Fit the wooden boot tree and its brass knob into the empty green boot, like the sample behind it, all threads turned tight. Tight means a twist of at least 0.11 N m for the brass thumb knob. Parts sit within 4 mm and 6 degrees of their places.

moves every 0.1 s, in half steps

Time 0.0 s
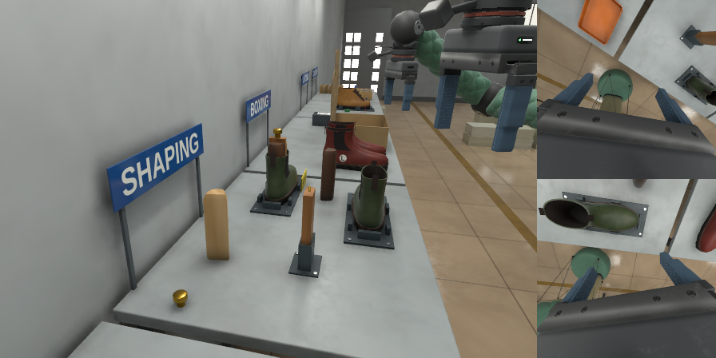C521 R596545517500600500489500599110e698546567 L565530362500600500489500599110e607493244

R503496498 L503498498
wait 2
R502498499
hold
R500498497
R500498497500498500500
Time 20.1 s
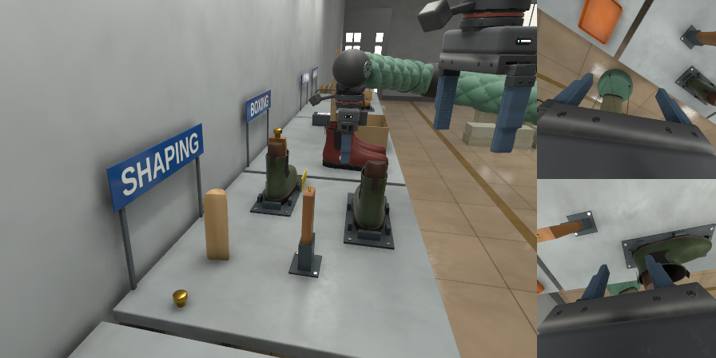C521 R545570464501600500519500598064e639528552 L564531362500600500489500599110e607492244

R365496460501494502500e384480428
R368496461501494502500e388486425
R368496461500494503500e392488419 L504496499
R368496461500494503500e395490414
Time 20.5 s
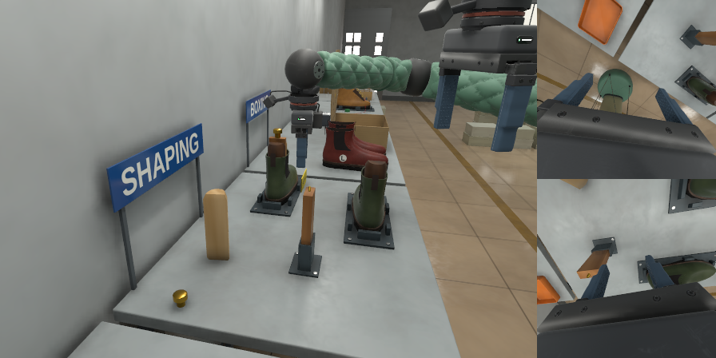C521 R517570456501600500515500599064e618524537 L565530362500600500489500599110e607492244

R368496461500494503500e398492407
R368498461501494502500e399496399
R368502461501494502500e400500391
R371510461500494503500e404504387
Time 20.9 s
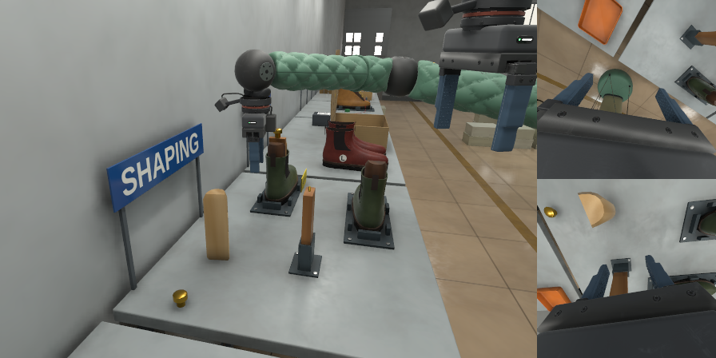C521 R490571448501600500510500599064e599522519 L565530362500600500489500599110e607492244

R385518466500496503500
R402522472500496503500
R428524480
R455522487501498502500
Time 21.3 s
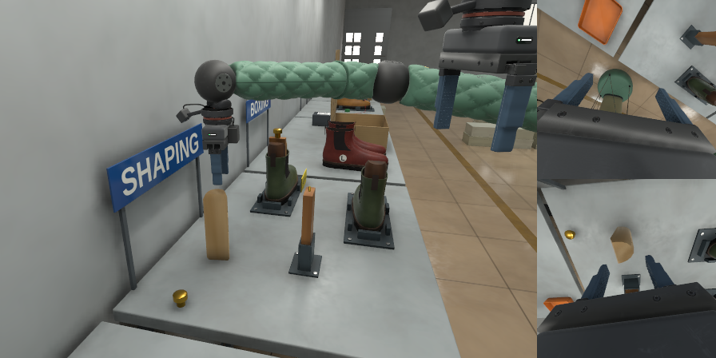C521 R471576443501600500508500600064e586524502 L564530362500600500489500599110e607492244

R478514494
R492510496
R499504498
R502500499
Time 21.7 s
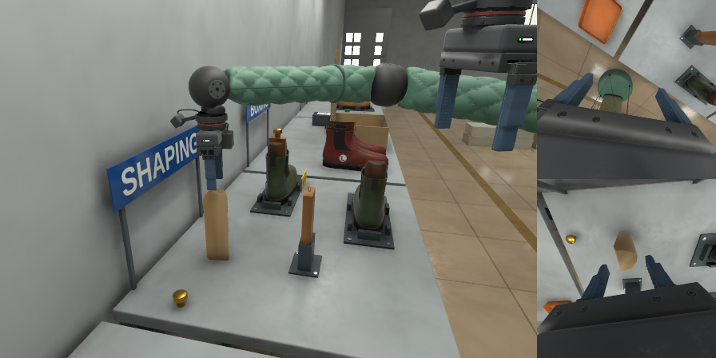C521 R469578443501600500508500600064e584525498 L565530362500600500489500599110e607492244

hold
hold
R503496498
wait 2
R503502500
R503510500501502502500
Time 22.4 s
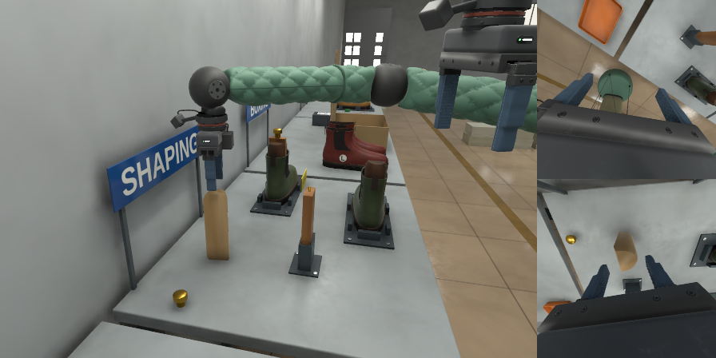C521 R469579443501600500508500600064e584526499 L565530362500600500489500599110e607492244

R504524499
R504534499500502500500e489518483
R504536499
R503528500500500500465
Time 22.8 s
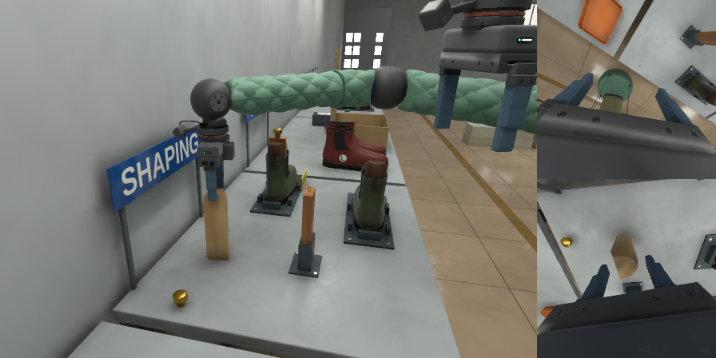C521 R469586443500600500509500600064e584528499 L565530362500600500489500599110e607492244

R503518498
R503508498
hold
hold
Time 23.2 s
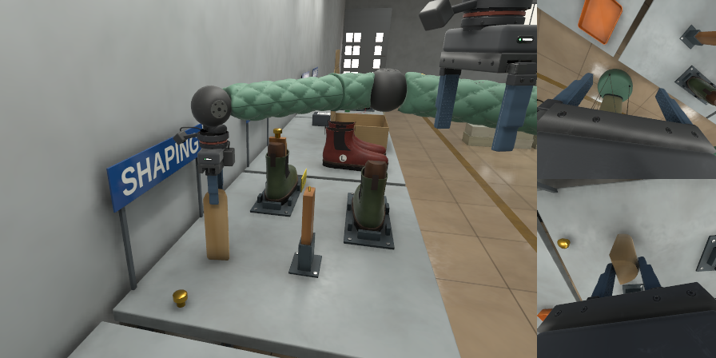C521 R469588443500600500509500600041e584529499 L565530362500600500489500599110e607492244

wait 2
R503492500
R506482501
R519452505
R536422510500502500500
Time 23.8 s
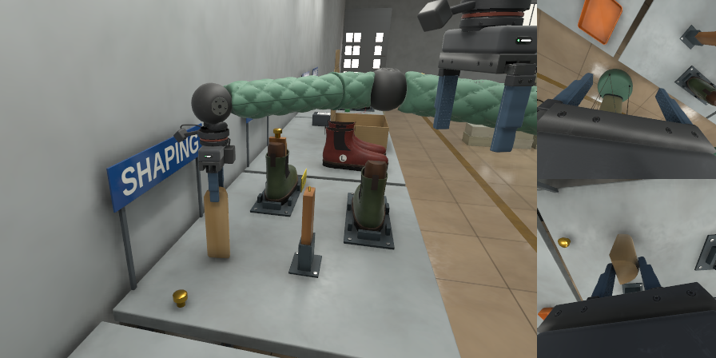C521 R470585444500600500509500600041e585528501 L564530362500600500489500599110e607492244

R560396522e526466533
R576388527500504500500e538460546
R589386532e543464552
R594390533500504500500e546470553
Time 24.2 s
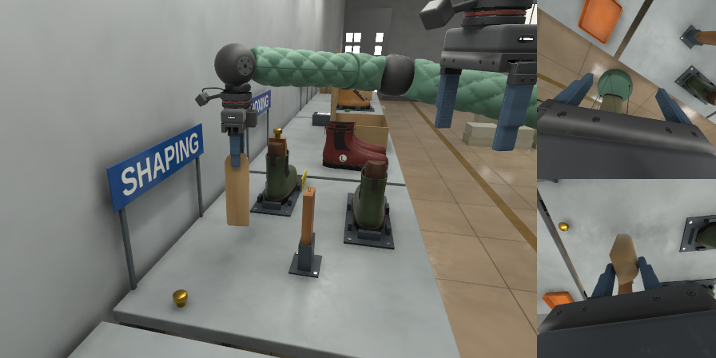C521 R484565449500600500511500599041e594519513 L565530362500600500489500599110e607492244

R597392536500504500500e553470555
R597394536500504500500e552472551
R599396537499504498500e552476548
R605398537499504498500e555482548
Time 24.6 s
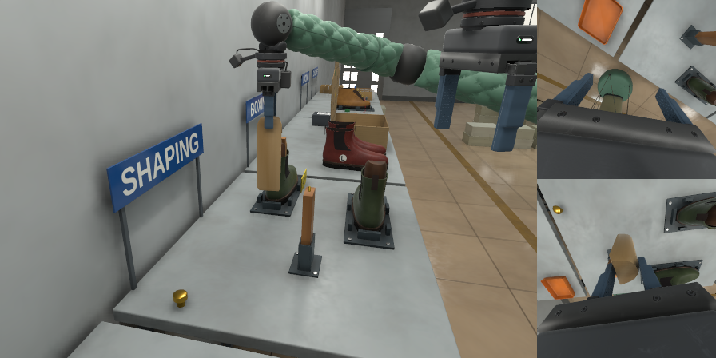C521 R503544457500600500513500599041e608513526 L565530362500600500489500599110e607492244

R613410541500506500500e561488552
R620424543500506500500e565496554
R624448545500506500500e574508559
R629464549499506498500e581518561
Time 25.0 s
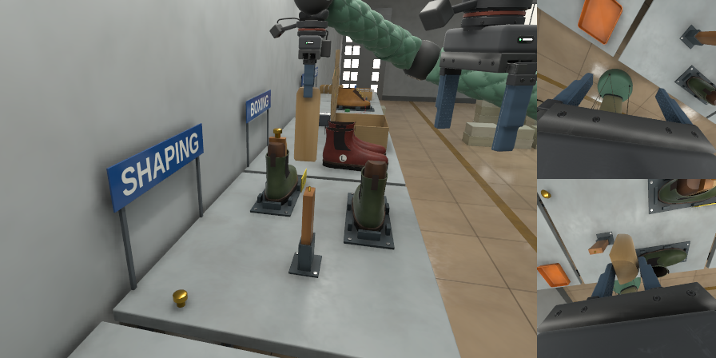C521 R527530466499600500517500598041e624512539 L565530362500600500489500599110e607492244

R629480549e581526559
R628490547500504497500e584532556
R625494547502506499500e587536554
R622496547500506500500e585540548
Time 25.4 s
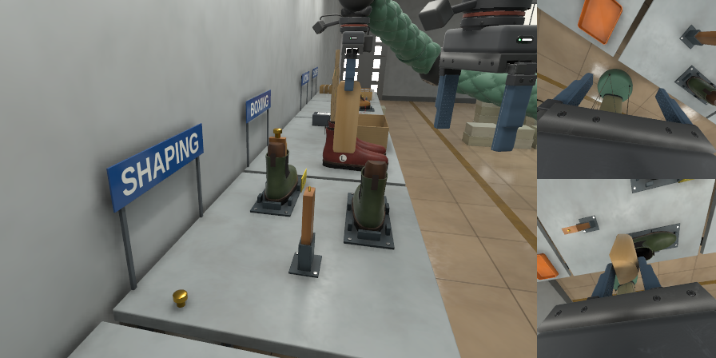C521 R553528477500600500521500598041e643518552 L565530362500600500489500599110e607492244

R608494538499504498500e576536539
R594498533499504498500
R566502522
R544504514502502499500
